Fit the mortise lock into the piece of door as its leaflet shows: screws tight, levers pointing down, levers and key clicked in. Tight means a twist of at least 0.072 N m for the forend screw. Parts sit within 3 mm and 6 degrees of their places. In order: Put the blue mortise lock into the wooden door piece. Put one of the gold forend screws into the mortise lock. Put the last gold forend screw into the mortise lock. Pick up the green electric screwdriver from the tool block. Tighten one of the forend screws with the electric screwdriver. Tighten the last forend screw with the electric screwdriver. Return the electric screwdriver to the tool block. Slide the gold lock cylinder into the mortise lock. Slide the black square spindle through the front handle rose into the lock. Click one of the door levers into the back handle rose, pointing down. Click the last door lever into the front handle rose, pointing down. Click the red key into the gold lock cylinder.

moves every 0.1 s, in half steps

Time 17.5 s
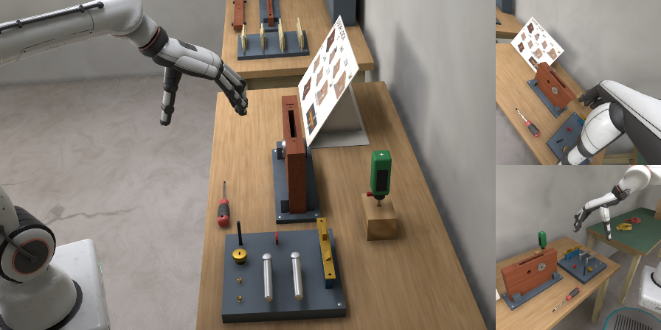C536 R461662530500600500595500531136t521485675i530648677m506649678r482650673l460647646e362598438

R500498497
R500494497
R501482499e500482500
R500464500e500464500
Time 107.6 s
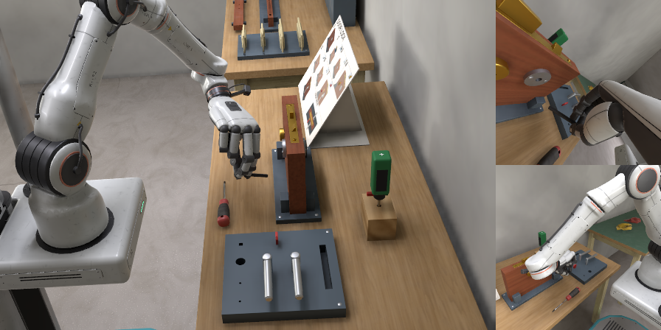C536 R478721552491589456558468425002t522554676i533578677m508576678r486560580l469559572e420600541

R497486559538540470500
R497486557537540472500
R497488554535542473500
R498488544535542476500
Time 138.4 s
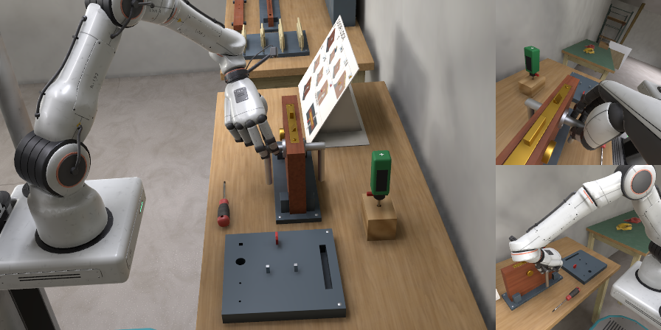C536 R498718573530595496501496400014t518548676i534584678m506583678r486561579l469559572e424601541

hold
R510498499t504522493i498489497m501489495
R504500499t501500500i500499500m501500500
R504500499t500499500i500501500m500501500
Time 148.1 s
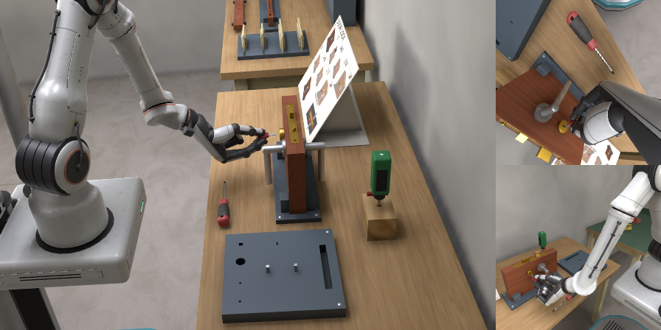C536 R490720591596500527499600502000t522556676i534577678m509577677r485560579l469560572e409593538

R507494493524502507500
R506496497513500504500
R507500501
R507502501
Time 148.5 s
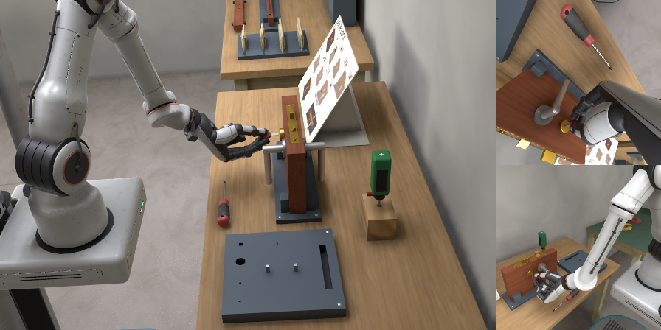C536 R492720591596501526496599513000t522556676i534577678m509577677r485560579l469560572e410592536

R507500501
R508498500
R508498497
R506498497
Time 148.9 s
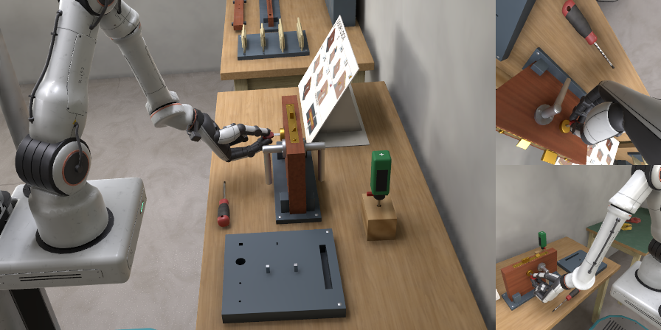C536 R494720591596501526496599513000t522556676i534577678m509577677r485560579l469560572e411592536

hold
R500498497
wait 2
R500496497482500499500
R501494499463500500500
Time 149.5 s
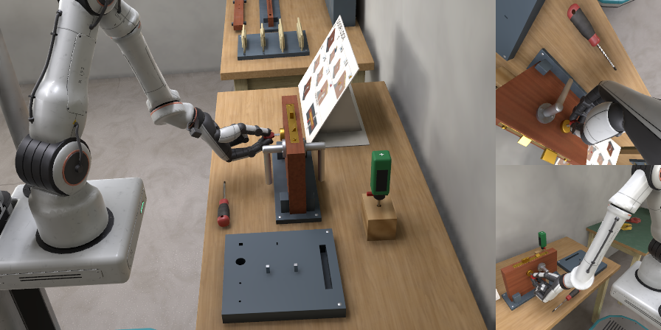C536 R494720591596502527496600507000t522556676i534577678m509577677r485560579l469560572e411592536

R501496501460502500500
R503496500469502500500
R503496500483500500500
hold
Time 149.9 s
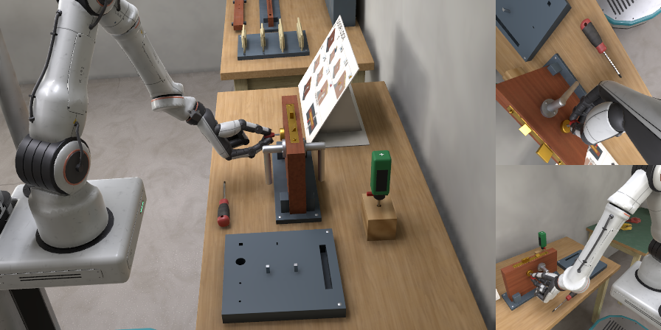C536 R494719591596508525496599485000t522556676i534577678m509577677r485560579l469560572e410593538

R506500497513502499500
R508500497527502499500
R510500499521500501500
R510500499
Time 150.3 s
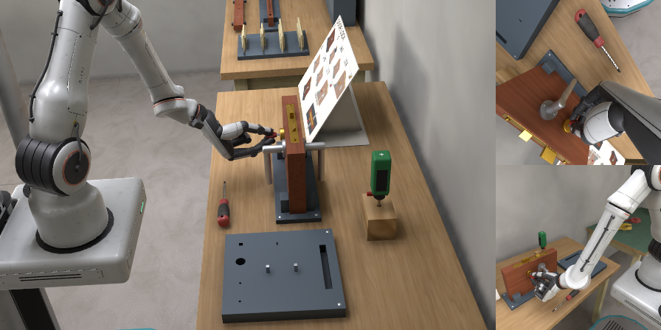C536 R496720591597505525495600497000t522556676i534577678m509577677r485560579l469560572e411593537

R511498497
R514498497
R517498497
R518498499
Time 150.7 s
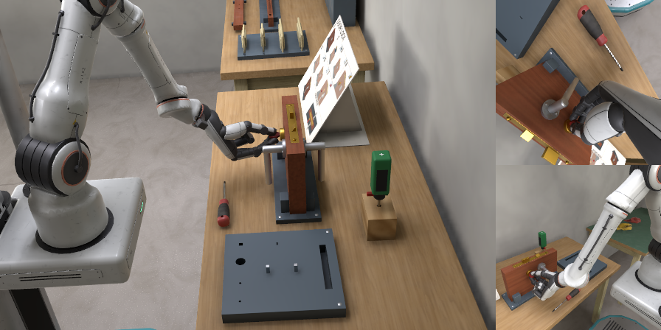C536 R498720591596505526495600497000t521556676i534577678m509577677r485560579l469560572e412593536

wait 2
R507498499t503521492i498488495m499490495r500501500
R504498499t501507498i499496499m500497499r500501500
Rt500499500i500501500m500501500r500500499
Rt500499500i499502500m500501500r500499500
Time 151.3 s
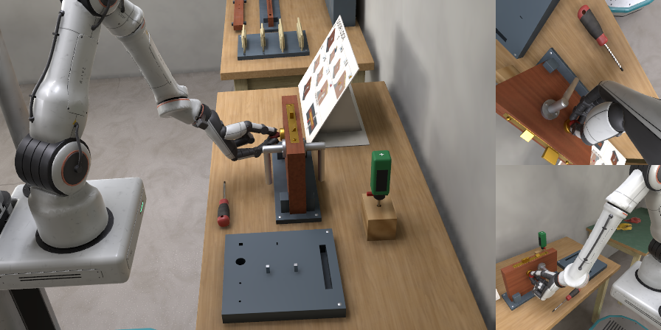C536 R498720591596505526495600497002t521555676i534578678m509578677r485561579l469560572e412593536

Rt500498500i500502500m500502500
Rt500498500i500502500m500502500
Rt500495500i500506500m500505500r500500502l500499502
R496498499t500495500i500506500m500505500r500499502l500500504
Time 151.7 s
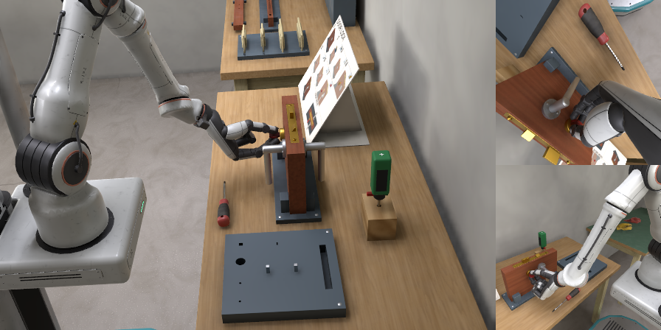C536 R499720591597505526495600497008t521552676i534581678m509581677r486560580l468559573e413593536

R484498499r500498508l501497507
R473498498r500498506l502496506
R469498497m500501501l501498506
R472496494r500500503l501498504
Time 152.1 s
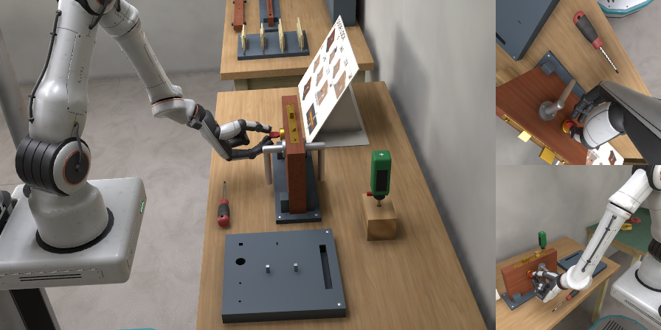C536 R494720591596505526495600497016t521548676i534586678m509586678r486557587l469556581e411592536

R477482489t500499501r500500503l501500503
R482462479r500500503l501500502
R480444466r500500503l501501502
R478434460r500500503l500500501
